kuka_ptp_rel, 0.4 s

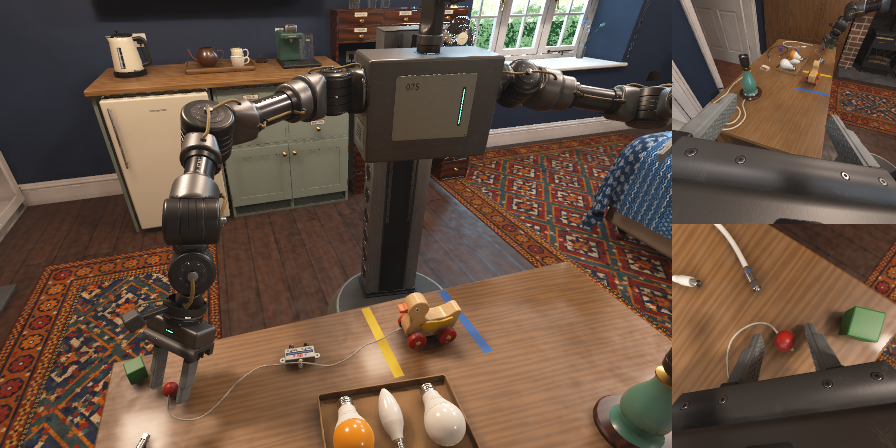R joints 91 54 -113 61 -49 -10 -45, 658 -626 799, 41 -29 -86, -58 -82 0, 50. L joints 43 75 -15 100 -60 40 -126, 518 395 1079, 41 -86 -31, -91 -37 -19, 110. Torso joints 642. Camera 1089 -405 1378, -83 13 -54, 15 99 -1

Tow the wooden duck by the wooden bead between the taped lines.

R: PTP_REL {A1 5.57, A2 4.07, A3 1.58, A4 9.96, A5 -6.93, A6 -4.00, A7 3.30}
L: PTP_REL {A1 0.05, A2 -0.02, A3 -0.05, A4 -0.06, A5 -0.03, A6 0.01, A7 -0.05}
